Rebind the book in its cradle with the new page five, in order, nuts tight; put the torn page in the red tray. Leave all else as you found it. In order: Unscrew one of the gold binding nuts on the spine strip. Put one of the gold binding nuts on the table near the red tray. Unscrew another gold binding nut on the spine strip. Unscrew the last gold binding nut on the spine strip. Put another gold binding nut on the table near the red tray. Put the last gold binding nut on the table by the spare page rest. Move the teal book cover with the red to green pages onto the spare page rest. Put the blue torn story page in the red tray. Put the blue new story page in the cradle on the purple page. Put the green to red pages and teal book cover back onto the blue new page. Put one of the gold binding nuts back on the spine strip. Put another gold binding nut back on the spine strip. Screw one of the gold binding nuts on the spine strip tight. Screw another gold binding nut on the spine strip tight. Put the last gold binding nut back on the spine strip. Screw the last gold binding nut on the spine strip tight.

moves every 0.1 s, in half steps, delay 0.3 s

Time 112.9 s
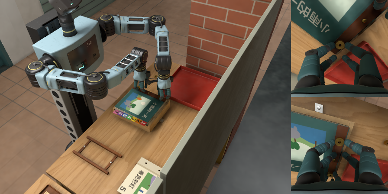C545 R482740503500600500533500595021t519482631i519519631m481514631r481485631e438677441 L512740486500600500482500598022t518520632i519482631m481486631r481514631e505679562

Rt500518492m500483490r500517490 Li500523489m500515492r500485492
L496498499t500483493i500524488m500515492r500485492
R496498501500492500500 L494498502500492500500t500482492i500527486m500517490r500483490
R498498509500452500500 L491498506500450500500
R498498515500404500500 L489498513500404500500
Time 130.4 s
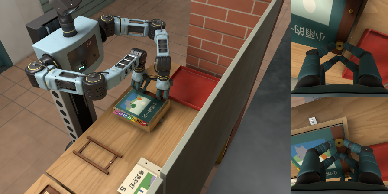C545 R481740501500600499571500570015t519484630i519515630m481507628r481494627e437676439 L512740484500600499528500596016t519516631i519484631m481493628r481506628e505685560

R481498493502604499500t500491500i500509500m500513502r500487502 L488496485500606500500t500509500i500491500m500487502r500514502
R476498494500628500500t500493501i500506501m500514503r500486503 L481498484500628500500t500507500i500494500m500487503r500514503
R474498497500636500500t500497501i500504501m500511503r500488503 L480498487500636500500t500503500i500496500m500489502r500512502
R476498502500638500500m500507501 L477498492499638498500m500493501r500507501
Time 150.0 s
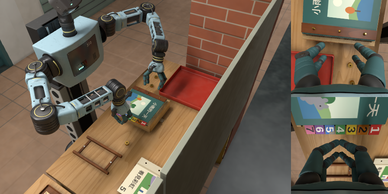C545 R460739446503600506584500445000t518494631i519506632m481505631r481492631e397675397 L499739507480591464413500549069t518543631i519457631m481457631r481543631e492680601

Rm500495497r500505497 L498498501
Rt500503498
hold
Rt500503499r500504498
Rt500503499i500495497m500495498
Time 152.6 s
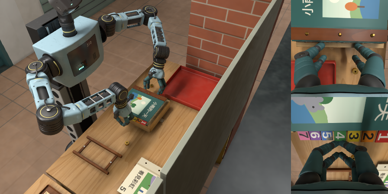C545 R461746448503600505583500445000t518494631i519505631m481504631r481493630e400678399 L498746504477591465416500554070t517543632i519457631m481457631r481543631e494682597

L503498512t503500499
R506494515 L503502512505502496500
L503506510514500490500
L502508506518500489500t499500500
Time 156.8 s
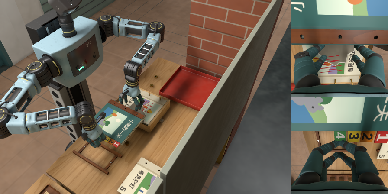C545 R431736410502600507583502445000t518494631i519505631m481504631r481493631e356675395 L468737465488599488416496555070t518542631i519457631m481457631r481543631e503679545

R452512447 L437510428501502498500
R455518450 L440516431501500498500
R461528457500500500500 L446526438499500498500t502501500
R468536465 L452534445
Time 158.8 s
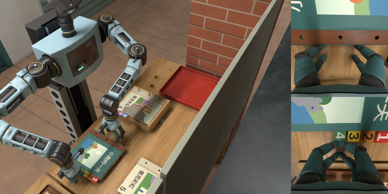C545 R408758381501600507583503445000t518494631i519505631m481504631r481493631e339678401 L445758436493600494416498555069t519543631i519458631m481457631r481543631e480689508

R495498497t501497500i500505500m500506500r500497500 L501496512t502502500i500497500
R495496495t500496500i500505500m500506500 L503496512498500499500t501502499i500497500
R495486497 L504488507
R498474499 L501476504t499500500i500501500
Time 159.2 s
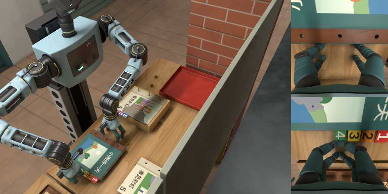C545 R408758381504600506584500445000t518492631i519506631m481506631r481492630e338677402 L445758437494599492417500555073t520544632i519455631m481456631r481544631e481688509

R499456502 L501458504i500501500
R501440502 L499440504t499499500
R501420504 L499422504
R499406502 L501406502
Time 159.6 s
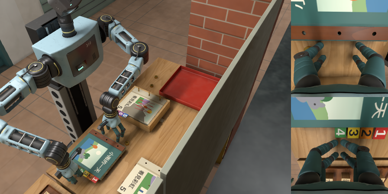C545 R407755380504600506584500445004t518489631i519510631m481510631r481490631e337677402 L446755438494599491416500555075t520545631i519454631m481456631r481544631e482687510

R499398502 L499398502
R499402502 L499402502
R501432502 L499434502
hold
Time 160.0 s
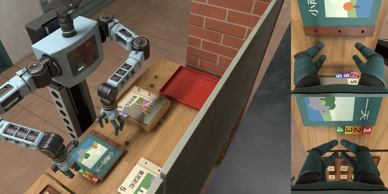C545 R408741380505600506584499445004t518489631i519510631m481510631r481490631e334676404 L446741438494599491416500555074t519545631i519455631m481456631r481544631e484681511

R501490504 L499492502
hold
hold
hold
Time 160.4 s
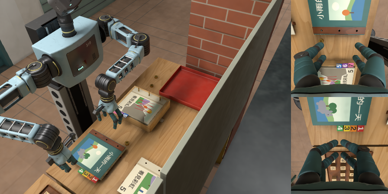C545 R408730380504600506584500445004t518489631i519510631m481510631r481490631e334675404 L446730438494599491416500555074t519545631i519455631m481456631r481544631e484675511

hold
L502500506
R501498504
L502500506
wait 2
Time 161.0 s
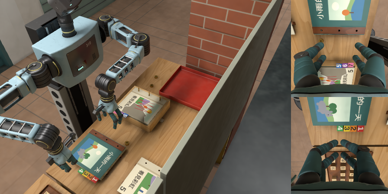C545 R408730380504600506584500445004t518489631i519510631m481510631r481490631e334675404 L446730438494599491416500555074t519545631i519455631m481456631r481544631e484675511

hold
B500503505
B501510519
B502520537
B502528550
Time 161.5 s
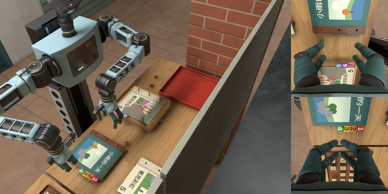C545 R408730380504600506584500445004t518489631i519510631m481510631r481490631e334675404 L446730438494599491416500555074t519545631i519455631m481456631r481544631e485675511

B502531555
B502529552
B502522540
B501511521
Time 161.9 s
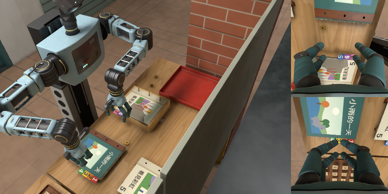C545 R426730388504600507589500454004t518489631i519510631m481510631r481490631e350675405 L458730450495599491411500546074t519545631i519455631m481456631r481544631e490675527

hold
hold
hold
hold
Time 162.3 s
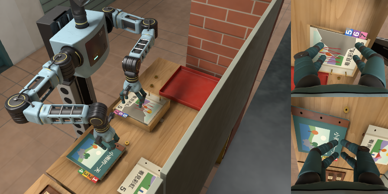C545 R448729403502600506594500465004t518489631i519510631m481510631r481490631e370675410 L473730468496599490406500535074t519545631i519455631m481456631r481544631e494675546

hold
hold
hold
hold
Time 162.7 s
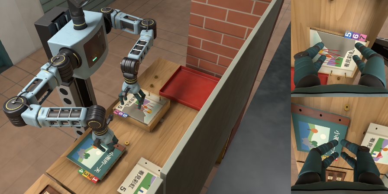C545 R447730401503600507594500465004t518489631i519510631m481510631r481490631e370675409 L472730466496599490407500535074t519545631i519455631m481456631r481544631e494675546

hold
hold
R500498510i500498500m500499500 L502498510t500499500i500501500m500502500r500499500
R508504546506504498500t500504500i500495500m500495500r500504500 L516498539498504500500t500495500i500505500m500506500r500496500
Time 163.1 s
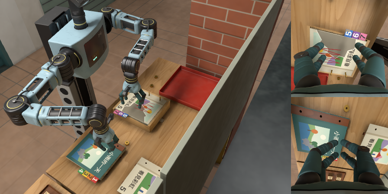C545 R447730402503600507594500465004t518489631i519510631m481510631r481490631e370675409 L472730466496599490406500535074t519545631i519455631m481456631r481544631e494675546

R516510585514510495500i500495500 L533498573496510500500
R521512613518514493500t500504500i500496500m500495500 L545500596496512502500t500496500i500505500r500495500
R524512623520514491500t500501500i500498499m500499500r500500501 L549500604496514502500t500497500i500504500m500505500r500496500
R524514623520514491500t500504498i500493497m500494497r500506498 L547500604498514502500t500493499i500510499m500511499r500490499
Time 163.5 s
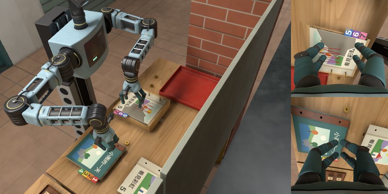C545 R448730404503600508593500464002t518490631i519508631m481509631r481491631e370675409 L473730468496599490407500536071t519543631i519456631m481457631r481543631e495675548

R522516621520514489500t500508496i500487493m500488494r500512494 L547498602498514502500t500499500i500501500m500499500r500499500
R519514615520512489500t500507497i500488495m500489495r500511495 L545500596498512502500t500502500m500497500
R519514609518512491500t500503499i500494498m500495498r500504498 L540502590498512502500
R517510597516510491500 L534514574500510502500
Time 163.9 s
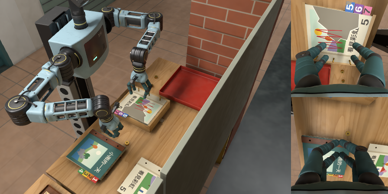C545 R452733425509598518590500456000t518493631i519506631m481506631r481492631e371675409 L481730486494599487410501544059t519537631i519462631m481464631r481537631e503676567

R516510583514508493500t500502499i500495497m500496498 L527524559500510502500
R511508568512508493500i500495497r500504498 L520530543500508502500r500501500
R509506554510506496500 L516528533500506500500
R506504540506504496500i500495498 L511522524500504500500
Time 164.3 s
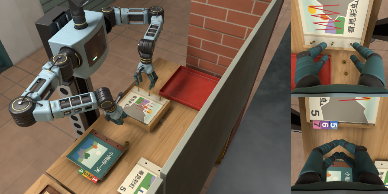C545 R457736447517595528586500449000t518493631i519505631m481506631r481493631e376676407 L490732503492599486414500551061t519539631i519462631m481462631r481538631e505678588

R505502530504502496500 L507516518
R503500518
Ri500495498 L500504506
R498500504t500502499r500504498
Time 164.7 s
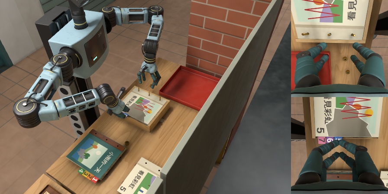C545 R458737455520593532584500446000t518493631i519505631m481506631r481493631e378677407 L492736508491599486416500554061t519539631i519462631m481462631r481538631e504680592

Ri500496498m500497498
hold
hold
Rr500503499
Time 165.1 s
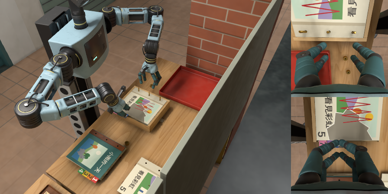C545 R459737457521592532584500446000t518493631i519505631m481506631r481493631e379677406 L493737510491599486416500554061t519539631i519462631m481462631r481538631e504680593

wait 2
R500514504 L498516500498502500500
R502530506t500502499 L498532500
R504540508 L498544500
R504540508500502500500 L498542500
R504530508 L498532498
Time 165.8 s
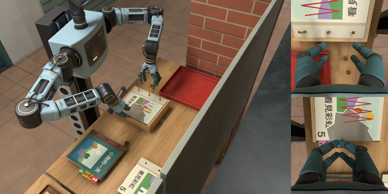C545 R459739458521592532584500446000t518493631i519505631m481506630r481493630e379677406 L493739509491599486416500555061t519539631i519462631m481462631r481538631e504681593

R502516510 L496516498
R505506514500500500500 L492506492
R509500518t500501499 L487502487
L489502488
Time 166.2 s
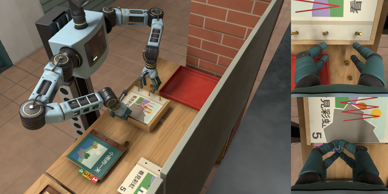C545 R460745459521592532584500445000t518492630i519505631m481506630r481493630e382679406 L493746509490598486416500555061t519539631i519462631m481462631r481539631e504684593

R509496516 L492500490
R507488516 L492492492t501499501
R507480516 L492484492
R507482516 L492482492
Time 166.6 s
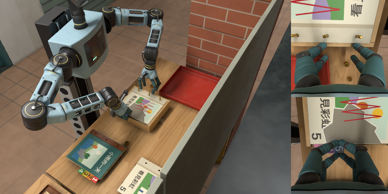C545 R460746459521593532583500445000t518492630i519505631m481506630r481493630e384679405 L492746508491599486416500554062t518540631i519462631m481462631r481539631e504685591

Rr500502499
Rm500498499 Lt502499500
hold
hold
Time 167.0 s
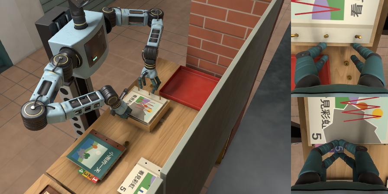C545 R461743459520593531583500445000t518492630i519505631m481506630r481493630e384679405 L492745508492599487416500554061t517539632i519461631m481462631r481539631e504684591

Lt503499499
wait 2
R505480516r500501500 L492476492
R505460516t500502500 L492456492
R505446516m500498500 L492444492i500499501
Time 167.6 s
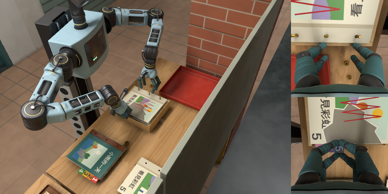C545 R461743459520593531583500445000t518492630i519505631m481506629r481493629e384679405 L492744508492599487416500554062t518539631i519461631m481462631r481539631e504684591

R509446516 L494444494
R521456523 L506454502t503499500
R537466530e556494491 L522464509
R552474538e574494493 L537470514
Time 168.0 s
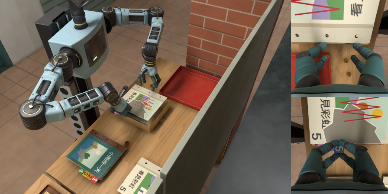C545 R461738459521593531583500445000t518492631i519505631m481506629r481493629e383678406 L492739508492599487416500554062t518539631i519461631m481462631r481539631e504681591

R560478541504498498500 L545474518500500500500i500500499
R568484545506498496500m500499500 L551476522504500498500
R576492546510498494500 L555478523508498494500
R580496548512496491500r500501500 L559478525512498491500
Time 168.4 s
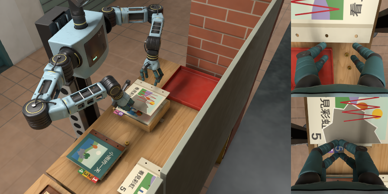C545 R465731462520593531583500445000t518492631i519505631m481506629r481493629e389677405 L497732510491599487416500555062t518538631i519461632m481462631r481539631e504678594

R584500550512496491500 L561480525514496491500
R585502552512496491500 L563480525516498489500i500501500
R585502552512496491500 L563480525516498489500
R585500552512496491500 L561482525514498489500t503500501
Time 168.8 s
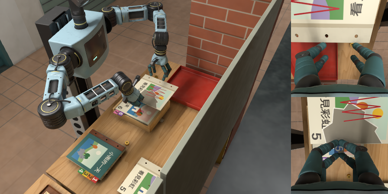C545 R478729468521591535584501446000t518492631i519505631m481506629r481493629e403677405 L509728517495600493416500554062t518539631i519461631m481462631r481539631e504676597

R585500552512496489500e575506528 L561482525514496489500
R585500552512498489500r500500499 L561482525514496489500
R585500552512496491500 L561482525514498489500i500500501
R585500552512496491500 L561484525514498491500
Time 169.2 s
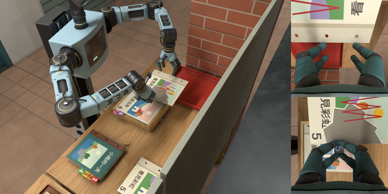C545 R494730475523589541586502448000t518492631i519505631m481506629r481493629e421679410 L524725524502600505414499552062t518539631i519461631m481462631r481539631e504672596

R583502554510496492500r500501500 L561488527514498491500t503498499
R577506556510498492500 L559492529510498492500
R573508559 L556500533508498494500
R567512563506500494500r500501500 L552508536
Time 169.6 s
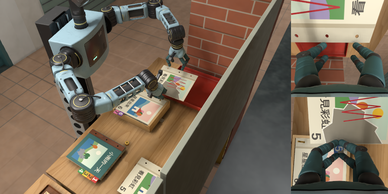C545 R507731481524586545587502450000t518492631i519505631m481505629r481492629e430680414 L535722530508599515413499550061t518539632i519462631m481462631r481539631e504670594

R561514563 L548516538500500498500
R557518563t500504498i500494497m500497499r500504499 L546522538i500500499
R553520564504500496500t500508496i500488494m500491496r500510496 L542528538
R545526560t500510495i500484492m500487494r500514494 L536532532
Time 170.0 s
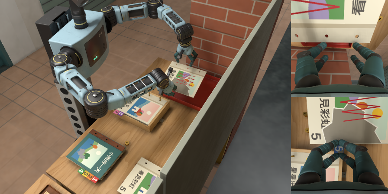C545 R520734489525584548587501451000t518492631i519505631m481505629r481492629e441683423 L547722538511597522413499549062t519539631i519461632m481462631r481539631e504669594

R537530554t500510496m500487494 L527536527
R528530547m500486494 L517536519
R522528539r500514494 L511532514
R515520531 L504524506
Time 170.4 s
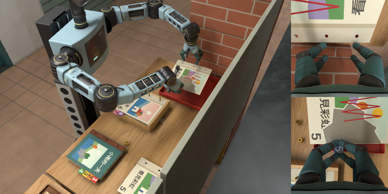C545 R530740499526584548587501451000t518493630i519504630m481505629r481494629e450687435 L557728548512597522413499549062t519539631i519461631m481462631r481539631e504672597

R509510526r500514494 L498516498
R505502520t500504499i500493497m500494499r500505499 L496508492498500500500
R503496516t500501500i500496499m500497500r500502500
Ri500497498m500497499 L491500486
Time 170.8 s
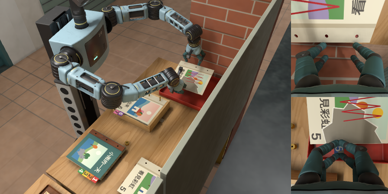C545 R534745503526584548587501451000t518494630i519504630m481505629r481494629e453689440 L561733553512597522413500549062t519539631i519461631m481462631r481539631e504674598

Rt500502499m500497499 Li500499500
Lt502498500
Rr500502499
Rm500498499
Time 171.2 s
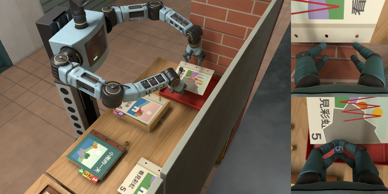C545 R534746504527584548587501451000t518493631i519506631m481506630r481493630e453690440 L561734553512597523413500549062t519539631i519461631m481462631r481539631e504674598

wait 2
R501506522t500501499 L492512492
R499520528504500498500 L492526498496502500500
R499532526 L492538498i500501500
R501534520502502498500 L492544492
R501528516500500500500 L491544488
R501518514496500502500r500501499 L491542488
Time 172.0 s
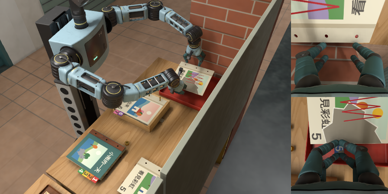C545 R534749505527584548587501451000t518492630i519505630m481506630r481493629e453691441 L561737554513597523413500549062t519539631i519461631m481462631r481539631e503676599

R501506514492500504500 L491540488
R501500514488500505500r500501500 L494538490
R503498512488500507500 L494536490
R501498512488498507500 L494536490
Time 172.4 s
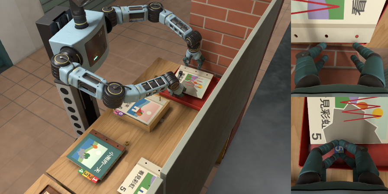C545 R534755506526585546587501450000t518492630i519505630m481506630r481493629e454693443 L561744555513597523413500550062t519539631i519461631m481462631r481539631e503678598

R500498510488500507500m500499500 L493534488
R498498510488500507500 L494532490
L494520490
hold
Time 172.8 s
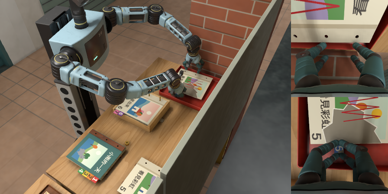C545 R534756506522590539587501450000t518492630i519505630m481506629r481493629e456691447 L562751555513597523413500550062t519539631i519461631m481462631r481539631e503681598

R498496508m500498499
Lt499500500
Rt500502499 L496498498t498501500
Rt500501501i500501501m500501501r500499501
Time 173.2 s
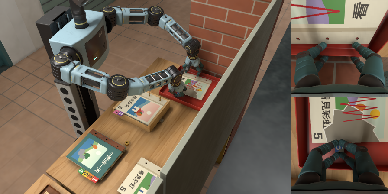C545 R534756507519592534587501450000t518492630i519505630m481507630r481493630e458690451 L561756554513597522414500550060t520538631i519461631m481462631r481539631e503683597

Lt499501500
R496498498t500502501r500500501 L496498498
R496498496i500499500m500499501r500501501 L496496496
Rt500502498i500496498m500498499r500501499
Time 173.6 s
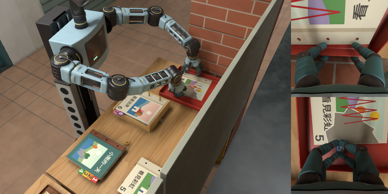C545 R534756507519592534587501450000t518492631i519506631m481507630r481492630e458690451 L561756554512597521413500550061t519538631i519461631m481462631r481539631e503683597

R496498496t500506497i500489495m500491496r500508496
Rt500510494i500483491m500486492r500514492
Rt500505498i500491496m500493497r500507497
Rt500502499i500496498m500498499r500502499 L496498498
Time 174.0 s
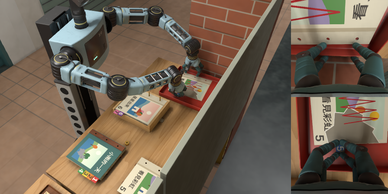C545 R534755507519592534587501450000t518493631i519507631m481507631r481493631e458690451 L561756554512597521413500550061t519539631i519461631m481462631r481539631e503683597

R496498498t500501499i500497498m500499499r500501499 L498498500t500502500i500498500m500498500r500502500
R494500492t500499500i500501499m500502500r500499500 L500500504
R492500490t500496500i500505500m500505501r500496501 L502500508
R494500490t500495501i500506501m500505501r500495501
R494494494r500496501 L500492504
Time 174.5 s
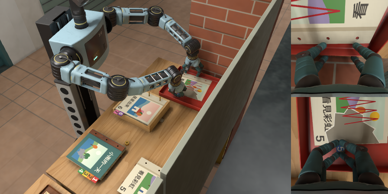C545 R534755506519592534587501450000t518493630i519506631m481507630r481493630e458690450 L561756554512597521413500550063t519540631i519461631m481461631r481540631e503683597

R496484498i500502500 L498482502
R496466498t501500500r500500501 L498464500
R498444498t500501500r500501500 L496444500e502470504
R496428500m500499500r500501500 L498424500
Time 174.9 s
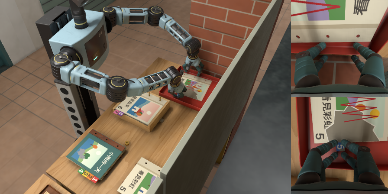C545 R533755505519592534587501450007t518488631i519511631m481511631r481489631e457690449 L562755555512597521413500550064t519540631i519460631m481460631r481540631e503683597

R498420500 L496412500
R496420498t500501500i500499500 L498406500
R498422498 L496406498
R496436500 L498420498
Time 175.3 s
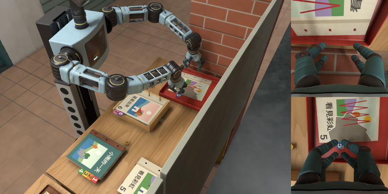C545 R533745505519592534587500450006t518489631i519511631m481511631r481489631e457686447 L562745555513597521413501550064t519540631i519460631m481460631r481540631e503679599

R498460500 L496452500
hold
L498496500
hold
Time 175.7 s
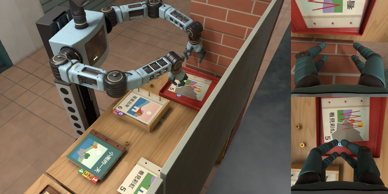C545 R533732505519592534587500450005t518490631i519511631m481511631r481489631e457679445 L562729555513597521413501550064t519540631i519460631m481460631r481540631e503672600

hold
B500498499
B502489496
B504477491
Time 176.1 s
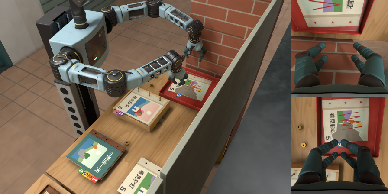C545 R534731505519592534587501450004t518490631i519511631m481511631r481489631e458678446 L562728555512597521413500550064t519540631i519460631m481460631r481540631e503671600

B505465486
B506454482
B507446479
B508441477
